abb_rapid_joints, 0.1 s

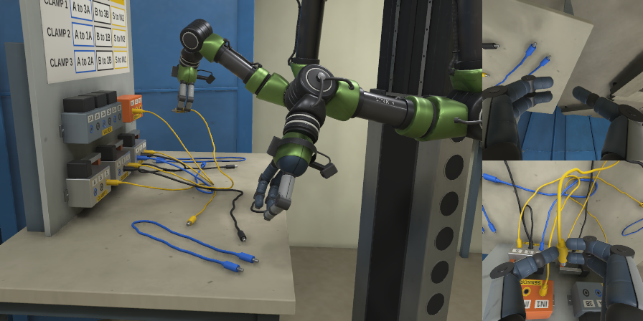R joints 32 -4 129 -30 -99 -121, 376 -451 226, 18 3 -98, 16 99 6, 8, tips 0 -13 129, 12 12 130, -12 12 130. L joints -16 -20 123 -39 -80 -87, 430 189 133, 37 -13 -92, 34 94 0, 26, tips 0 22 129, 12 -21 131, -12 -21 130. Torso joints 770. Base. Camera 764 797 405, -41 -88 -25, -91 43 1
T_ROB_R: MoveAbsJ [32.4,-4.1,129.1,-29.9,-99.0,-121.0], vmax, fine, tool0;
T_ROB_R: g_MoveTo 8.3;
T_ROB_R: Set_thumb [0.0,-13.1,128.6];
T_ROB_R: Set_index [11.5,12.5,129.6];
T_ROB_R: Set_middle [-11.5,12.1,130.0];
T_ROB_L: MoveAbsJ [-15.8,-19.5,123.0,-39.0,-80.1,-86.9], vmax, fine, tool0;
T_ROB_L: g_MoveTo 26.1;
T_ROB_L: Set_thumb [0.0,22.3,129.4];
T_ROB_L: Set_index [11.5,-20.7,130.7];
T_ROB_L: Set_middle [-11.5,-21.1,130.2];
Set_torso [769.7];
Set_base [0.0,0.0,0.0];

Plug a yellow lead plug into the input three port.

T_ROB_R: MoveAbsJ [39.3,6.2,119.0,-32.4,-100.6,-118.4], vmax, fine, tool0;
T_ROB_R: g_MoveTo 0.0;
T_ROB_R: Set_thumb [0.0,-3.8,123.9];
T_ROB_R: Set_index [11.5,3.4,124.8];
T_ROB_R: Set_middle [-11.5,4.9,126.0];
T_ROB_L: Set_thumb [0.0,22.3,129.3];
T_ROB_L: Set_index [11.5,-20.8,130.6];
T_ROB_L: Set_middle [-11.5,-21.2,130.2];
